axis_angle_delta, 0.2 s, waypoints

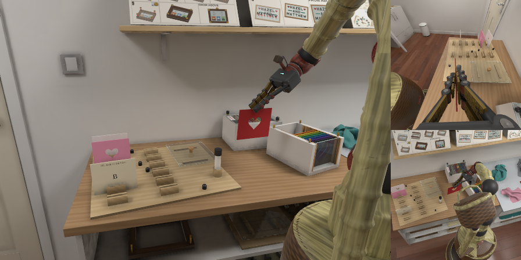R 482 -48 263, 8 77 -63, 99 -10 1, 2. Base. Camera -204 584 487, 83 -46 -32, -48 -87 0

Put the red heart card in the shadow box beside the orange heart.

position: -0.1 -5.5 0.8; rotation: 0.52 0.21 0.83 0.9; gripper: 0.0
base: 0.0 0.0 0.0
